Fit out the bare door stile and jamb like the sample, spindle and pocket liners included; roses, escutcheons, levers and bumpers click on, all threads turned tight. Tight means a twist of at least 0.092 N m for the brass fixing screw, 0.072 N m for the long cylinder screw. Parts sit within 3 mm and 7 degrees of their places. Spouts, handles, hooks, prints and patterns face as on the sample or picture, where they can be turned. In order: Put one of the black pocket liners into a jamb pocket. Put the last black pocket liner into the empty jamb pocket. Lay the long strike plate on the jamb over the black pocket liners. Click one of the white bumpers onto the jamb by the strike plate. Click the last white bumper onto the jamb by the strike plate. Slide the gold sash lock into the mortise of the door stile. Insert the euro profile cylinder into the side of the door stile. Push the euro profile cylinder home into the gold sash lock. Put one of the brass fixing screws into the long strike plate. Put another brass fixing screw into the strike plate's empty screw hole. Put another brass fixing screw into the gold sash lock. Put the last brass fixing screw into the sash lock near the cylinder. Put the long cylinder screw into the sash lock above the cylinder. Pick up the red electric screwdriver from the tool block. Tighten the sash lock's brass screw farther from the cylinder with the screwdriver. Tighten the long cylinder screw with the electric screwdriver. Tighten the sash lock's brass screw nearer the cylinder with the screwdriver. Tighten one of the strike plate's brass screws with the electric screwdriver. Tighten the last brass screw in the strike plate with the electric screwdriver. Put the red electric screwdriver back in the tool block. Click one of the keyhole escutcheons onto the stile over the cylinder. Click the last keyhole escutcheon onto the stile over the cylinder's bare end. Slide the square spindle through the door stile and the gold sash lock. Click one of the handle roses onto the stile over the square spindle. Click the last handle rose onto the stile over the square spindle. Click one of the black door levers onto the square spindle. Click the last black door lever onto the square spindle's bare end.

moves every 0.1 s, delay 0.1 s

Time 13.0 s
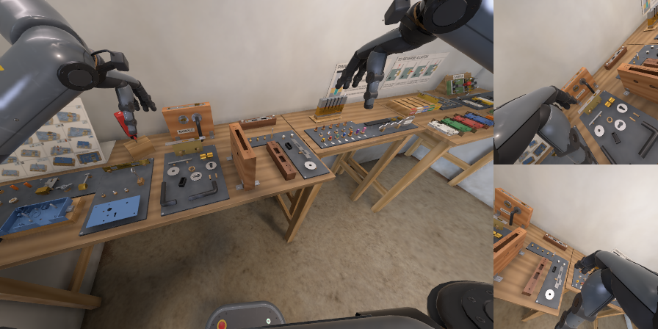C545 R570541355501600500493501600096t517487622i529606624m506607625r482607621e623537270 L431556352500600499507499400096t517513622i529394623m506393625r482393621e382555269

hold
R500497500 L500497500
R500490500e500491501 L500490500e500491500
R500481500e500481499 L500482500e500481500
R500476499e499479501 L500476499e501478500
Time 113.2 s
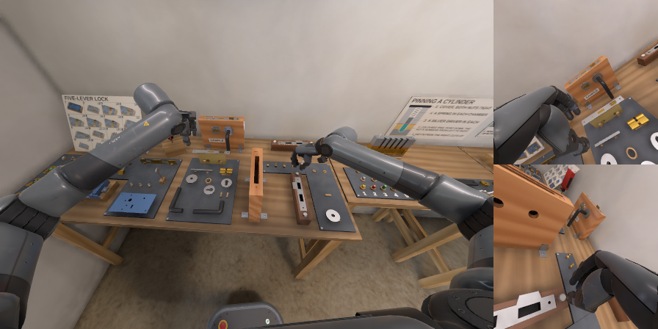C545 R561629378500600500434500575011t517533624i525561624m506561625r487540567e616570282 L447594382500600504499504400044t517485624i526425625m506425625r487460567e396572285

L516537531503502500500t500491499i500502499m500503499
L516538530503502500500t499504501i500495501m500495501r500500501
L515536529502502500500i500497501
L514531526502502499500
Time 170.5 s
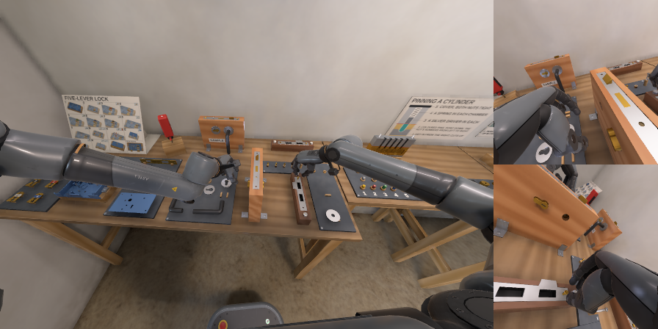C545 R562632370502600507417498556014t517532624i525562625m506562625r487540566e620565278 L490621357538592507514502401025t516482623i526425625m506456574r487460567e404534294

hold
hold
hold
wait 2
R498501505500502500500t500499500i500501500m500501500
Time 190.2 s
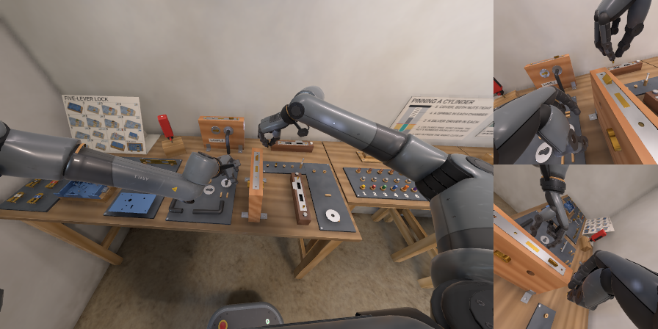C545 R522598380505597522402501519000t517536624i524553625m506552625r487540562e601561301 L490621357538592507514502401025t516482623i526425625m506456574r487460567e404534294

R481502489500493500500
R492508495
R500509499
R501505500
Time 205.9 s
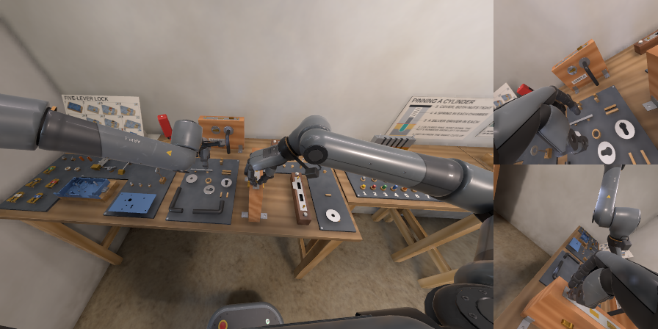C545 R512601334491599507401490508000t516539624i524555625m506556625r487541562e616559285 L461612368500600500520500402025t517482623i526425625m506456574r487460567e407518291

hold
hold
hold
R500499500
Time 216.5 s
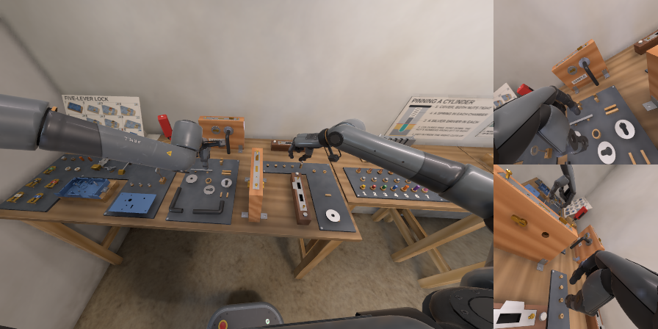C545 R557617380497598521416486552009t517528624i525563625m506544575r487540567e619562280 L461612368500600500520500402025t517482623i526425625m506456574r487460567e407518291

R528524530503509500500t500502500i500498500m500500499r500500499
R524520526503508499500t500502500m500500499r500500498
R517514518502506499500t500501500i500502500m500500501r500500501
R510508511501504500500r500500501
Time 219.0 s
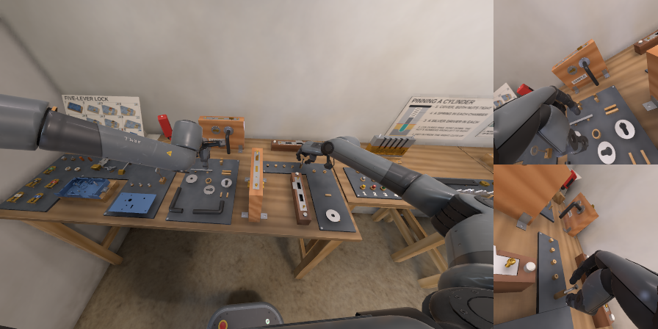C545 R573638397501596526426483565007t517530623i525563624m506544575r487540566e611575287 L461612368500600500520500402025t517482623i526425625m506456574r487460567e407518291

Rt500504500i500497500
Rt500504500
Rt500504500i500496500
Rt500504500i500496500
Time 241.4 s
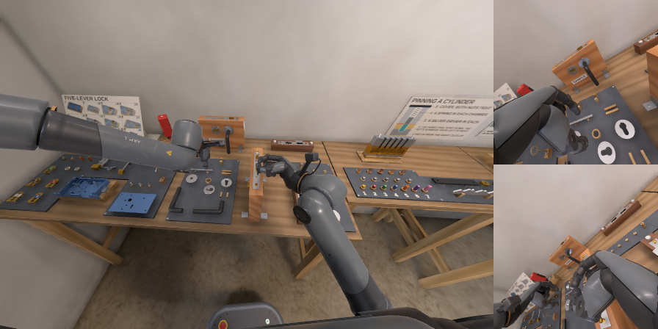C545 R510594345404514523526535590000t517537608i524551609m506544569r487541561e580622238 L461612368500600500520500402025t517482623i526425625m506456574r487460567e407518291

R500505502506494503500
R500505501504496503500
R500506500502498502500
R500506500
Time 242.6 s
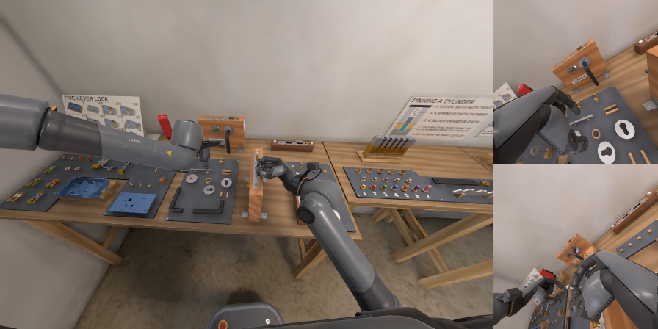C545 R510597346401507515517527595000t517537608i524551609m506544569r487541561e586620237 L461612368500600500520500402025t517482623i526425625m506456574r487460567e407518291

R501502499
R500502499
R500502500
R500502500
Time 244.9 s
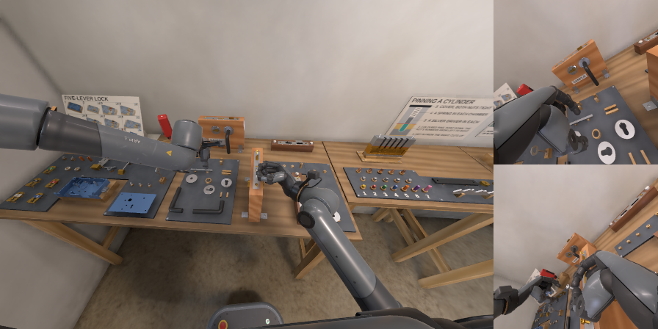C545 R511602345401502515515526595000t517537608i524551609m506544569r487541561e587619234 L461612368500600500520500402025t517482623i526425625m506456574r487460567e407518291

hold
R500500500
hold
R499499500
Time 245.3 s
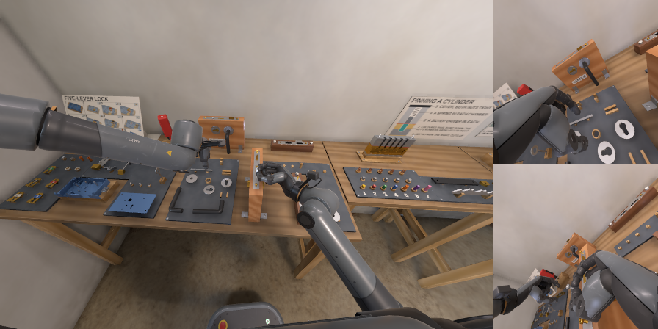C545 R511603345401503515515526595000t517537608i524551609m506544569r487541561e587619234 L461612368500600500520500402025t517482623i526425625m506456574r487460567e407518291

hold
hold
hold
Rt501502499i500498499
Rt500501500i500499500
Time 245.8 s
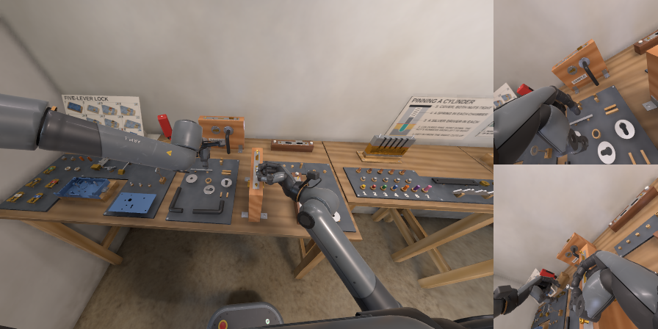C545 R511603345401503515515526595000t517537608i524551609m506544569r487541561e587619233 L461612368500600500520500402025t517482623i526425625m506456574r487460567e407518291

Rt500499500i500501500
Rt500498500i500502500
Rt500497500i500503500
Rt500497500i500503500
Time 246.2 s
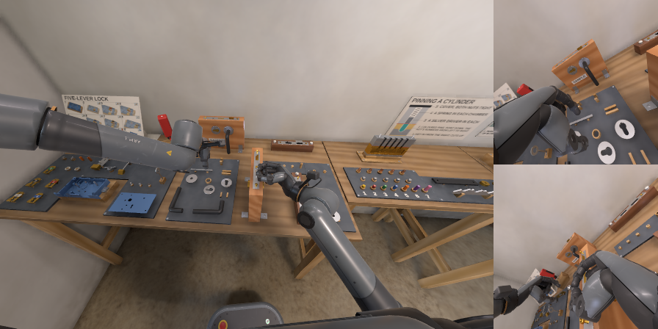C545 R511603345401503515515526595000t517536608i524551609m506544569r487541561e587619233 L461612368500600500520500402025t517482623i526425625m506456574r487460567e407518291

Rt500493500i501509500m500500502r500500502
Rt500493500i501510500m500500503r500499504
Rt501496500m500500503r500499504
Rm500500504r500499504
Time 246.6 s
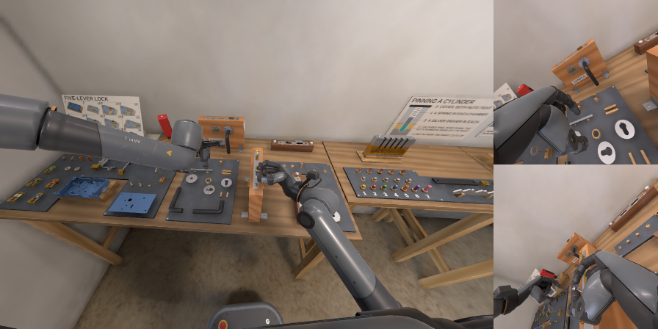C545 R511603345401503515515526595005t517530608i525560609m506544570r487541562e587619233 L461612368500600500520500402025t517482623i526425625m506456574r487460567e407518291

Rm500500505
Rm500500505
R501500500m500500505
R505499499
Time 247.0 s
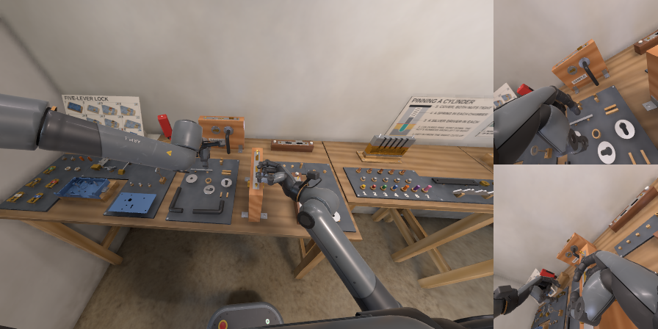C545 R511603345401503515516526595008t518529608i525563609m506544575r487540566e587619233 L461612368500600500520500402025t517482623i526425625m506456574r487460567e407518291

R510496499
R515491498m500500498
R516488497m500500497
R513489497
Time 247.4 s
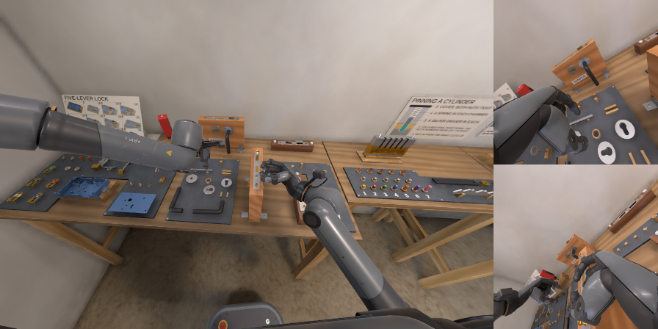C545 R514602345401503515515526595008t518529608i525563609m506544578r487540566e591617233 L461612368500600500520500402025t517482623i526425625m506456574r487460567e407518291

R509493498
R505496499
R503498500
hold
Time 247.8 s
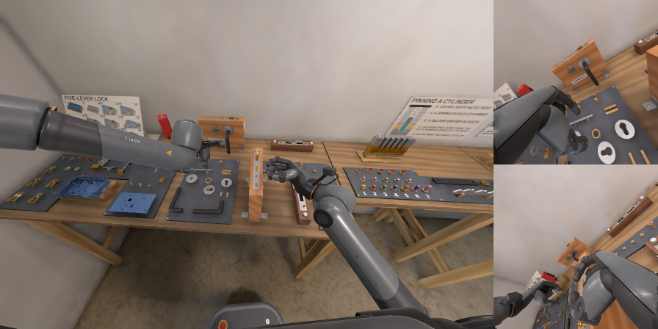C545 R519597344401502515515526595008t518529608i525563609m506544575r487540566e594615232 L461612368500600500520500402025t517482623i526425625m506456574r487460567e407518291

R501500500
hold
R500500500
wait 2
R506500502500500497500
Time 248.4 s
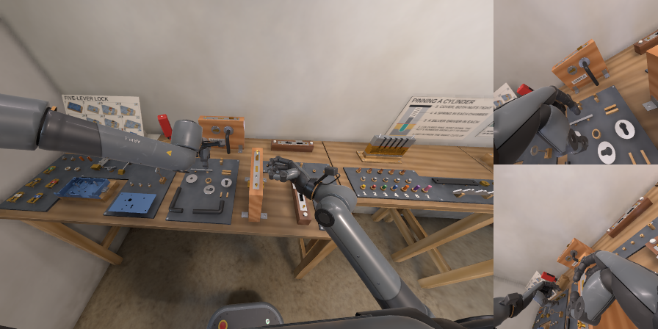C545 R519597344401503515515526595008t518529608i525563609m506544575r487540566e595615232 L461612368500600500520500402025t517482623i526425625m506456574r487460567e407518291

R514501504500499494500
R524502507499499490500
R532502510498500487500
R538503512498500484500
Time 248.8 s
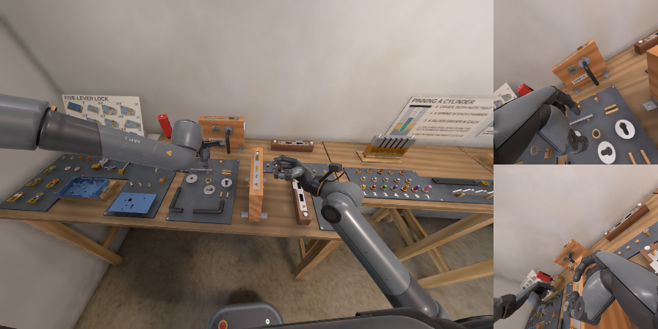C545 R525598346402511514517526595008t518529608i525563609m506544575r487540566e601611234 L461612368500600500520500402025t517482623i526425625m506456574r487460567e407518291

R541503512498499482500
R542503513498499481500
R542503513498499481500
R542504513498499482500
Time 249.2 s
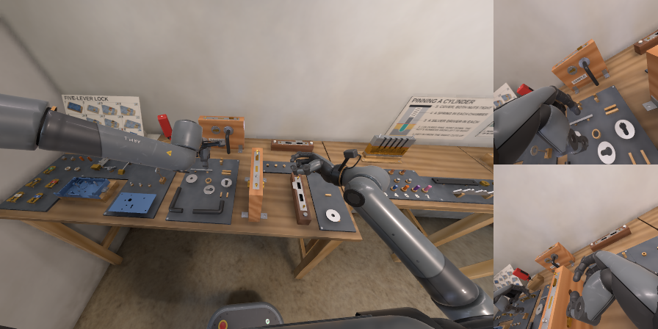C545 R542600351407536513522523595008t518529608i525563609m506544575r487540566e613600238 L461612368500600500520500402025t517482623i526425625m506456574r487460567e407518291

R542504513498499482500
R542504513498499481500
R542504513498499481500
R541504513498499481500
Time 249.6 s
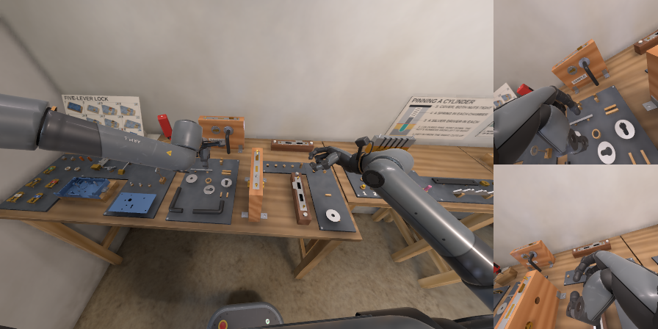C545 R561603356420560510526520594008t518529608i525563609m506544575r487540566e620589243 L461612368500600500520500402025t517482623i526425625m506456574r487460567e407518291

R541504513498499481500
R541505513498500481500
R541505513498500482500
R540504513498499482500
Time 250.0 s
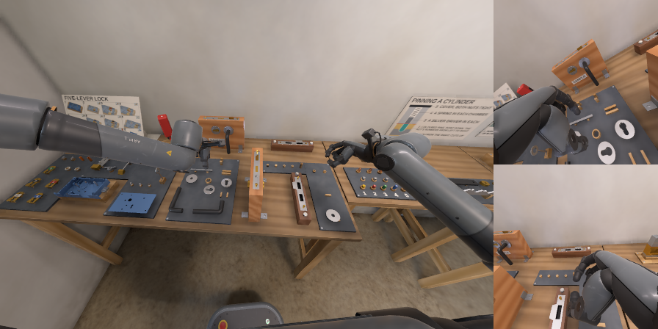C545 R579605362440579507530515594008t518529608i525563609m506544575r487540566e625580248 L461612368500600500520500402025t517482623i526425625m506456574r487460567e407518291

R540505513498499481500
R541505513498499481500
R541506513498499481500e502484513
R540506513499500481500e501486513
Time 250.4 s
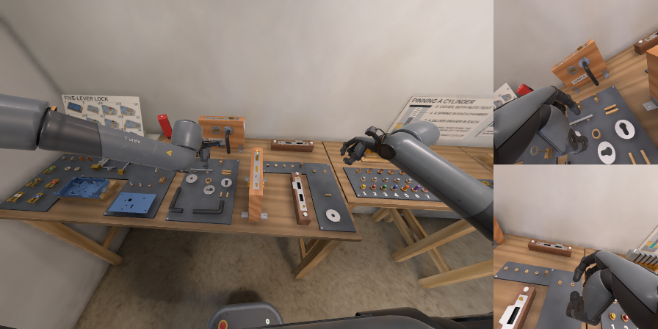C545 R598608367463593503532509594008t518529608i525563609m506544575r487540566e626572254 L461612368500600500520500402025t517482623i526425625m506456574r487460567e407518291

R540506513499500481500
R536505512498499483500
R531504510498499486500
R523503507499500489500
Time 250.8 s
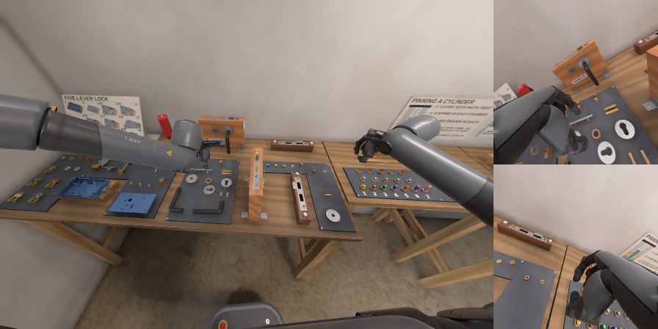C545 R616610373489599500532503595008t518529608i525563609m506544575r487540566e626568259 L461612368500600500520500402025t517482623i526425625m506456574r487460567e407518291

R515502505500500492500
R507501502
hold
hold
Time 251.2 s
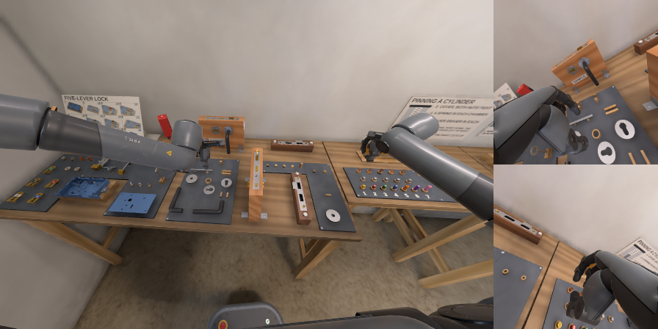C545 R623611375500600499532501595008t518529608i525563609m506544575r487540566e625567262 L461612368500600500520500402025t517482623i526425625m506456574r487460567e407518291

hold
B501500500
B509500500
B524500500
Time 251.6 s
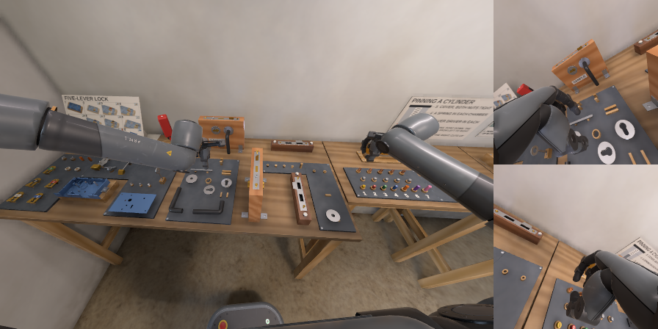C545 R623611375500600499532500595008t518529608i525563609m506544575r487540566e625568262 L461612368500600500520500402025t517482623i526425625m506456574r487460567e407518291

B539500501
B547500501
B546500501
B538500501
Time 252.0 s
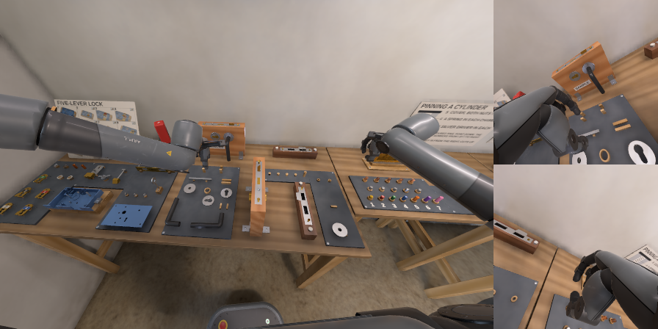C545 R623612375500600499532500595008t518529608i525563609m506544575r487540566e626567258 L461612368500600500520500402025t517482623i526425625m506456574r487460567e408518287

B523500501
hold
hold
hold
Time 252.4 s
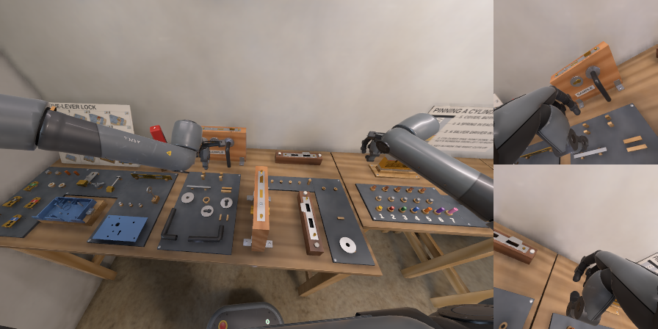C545 R623612374500600499532501595008t518529608i525563609m506544575r487540566e626567259 L461613367500600499520499402025t517482623i526425625m506456575r487460567e407518288

hold
hold
hold
hold
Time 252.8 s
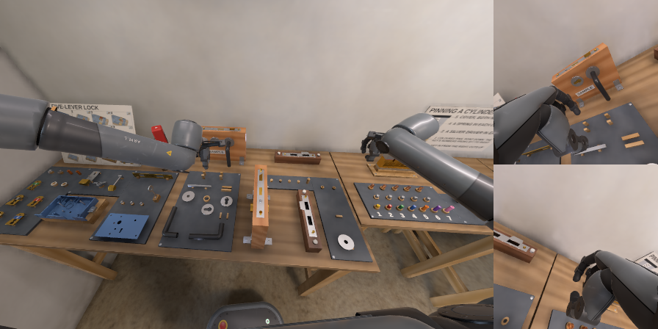C545 R623612375500600499532501595008t518529608i525563609m506544575r487540566e626567261 L461612368500600500520500402025t517482623i526425625m506456574r487460567e407518290

hold
hold
hold
Lt500501500i500498500m500500501
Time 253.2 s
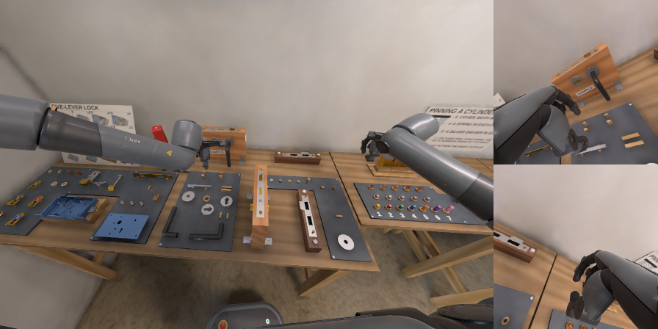C545 R623611375500600500532500595008t518529608i525563609m506544575r487540566e625568262 L461612369500600500520500402025t517482623i526425625m506456574r487460567e407518291

Lt500506501i501491501m500499510
Lt500517501i502481501m500491529
Lt500525499i502474499m500463545
Lt501524498m500441539
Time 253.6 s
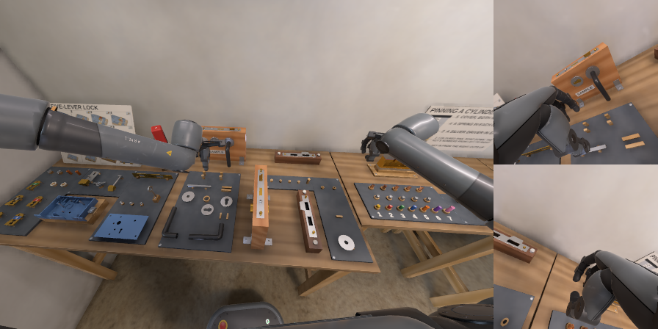C545 R623612375500600499532501595008t518529608i525563609m506544575r487540566e625568262 L461612368500600500520500402044t516493625i527412626m506454594r487460567e407518291

Li501487497m500452520
Lm500471503
Lt500502499m500487499
hold
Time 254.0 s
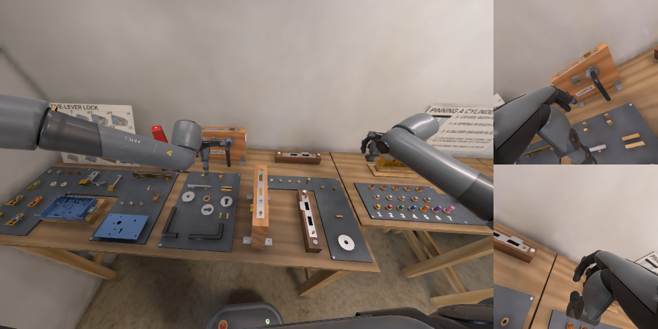C545 R623612375500600499532501595008t518529608i525563609m506544575r487540566e625568262 L461612368500600500520500402096t517512622i529394623m506399624r487460567e407518291

hold
hold
L494497504500499500500t500493501i500505501m500502500
L486493509t500486502i499512501m500508500
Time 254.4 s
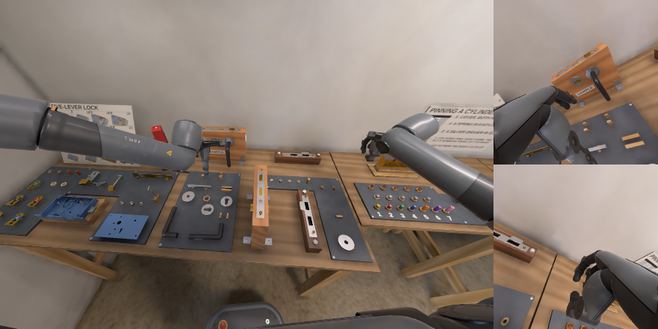C545 R623611375500600499532500595008t518529608i525563609m506544575r487540566e625568262 L461612368500600500520500402096t517512622i529394623m506393624r487460567e407518291

L476487515500498500500t500482501i498516501m500513500
L468483519500496500500t500485501i499514501m500513501
L462479524500495500500t500494500i499506500m500513500
L459478526500496500500t500496500i499505500m500506500e497493493
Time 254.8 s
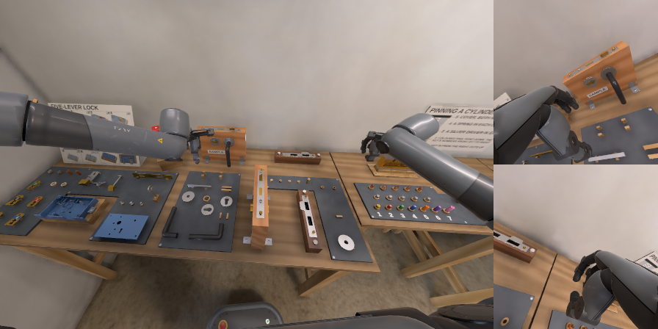C545 R623611375500600499532500595008t518529608i525563609m506544575r487540566e626568262 L450606375500600500524500403069t517494623i527411625m506407625r487460567e405517288

L457477527500496500500t500494500i500502500m500501500
L458477527500495500500t499498500i500502500m500502500
L458476527500495500500t500496500i500502500
L457478527500495501500t500491500i500505500m500507500r500499498
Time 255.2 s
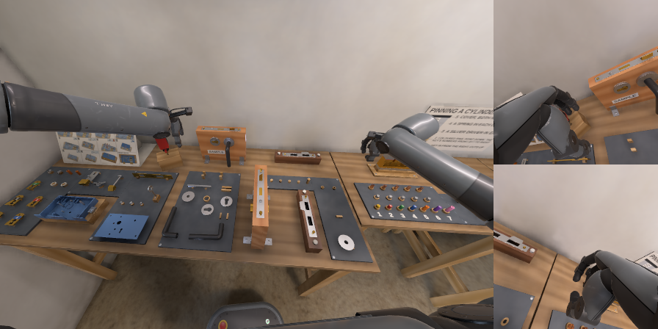C545 R623611375500600499532500595008t518529608i525563609m506544575r487540566e625568262 L432596387501600499531499405061t517490623i527414625m506411625r487460567e403515286

L456483528501495501500t500502500i500501500m500503500r500499500
L456489528501495500500r500500501e507508511
L459497526500494500500t500506500i500498500
L464503523500495501500
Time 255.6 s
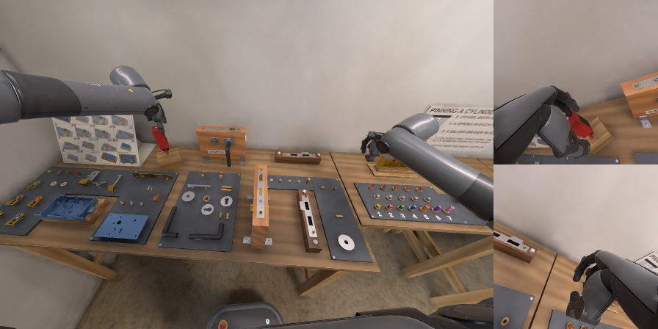C545 R623611375500600499532500595008t518529608i525563609m506544575r487540566e626567262 L413590399501600500538499407058t517490624i527416625m506415625r487460567e405518288

L475506516500496501500
L485505509
L492502505
L496501502501499500500
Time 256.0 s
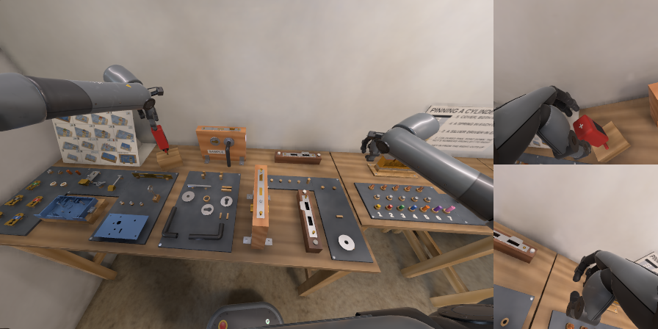C545 R623611375500600499532500595008t518529608i525563609m506544575r487540566e626567261 L403592405500600499542499409059t517491624i527415625m506415625r487460567e408524293

L499500501
hold
hold
hold
hold
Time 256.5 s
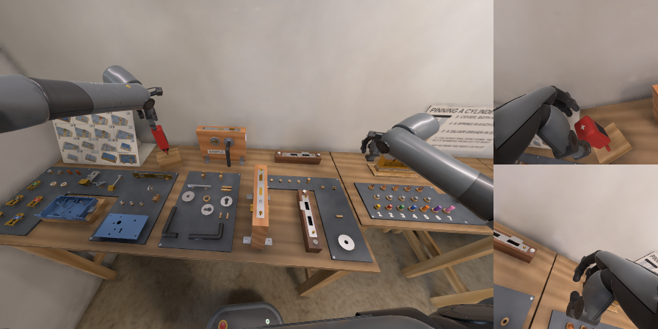C545 R623611375500600499532500595008t518529608i525563609m506544575r487540566e626567262 L403592405500600500542499409059t517491624i527415625m506415625r487460567e408525294

hold
L500507500
L499515500
L499524500
L499529500
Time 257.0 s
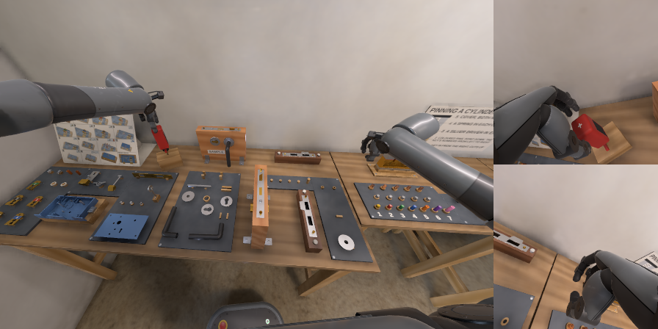C545 R623611375500600499532500595008t518529608i525563609m506544575r487540566e625567262 L402596406500600500542500409059t517491624i527415625m506415625r487460567e408526295

L500530500e503510506
L499526500
L500519500
L500513500
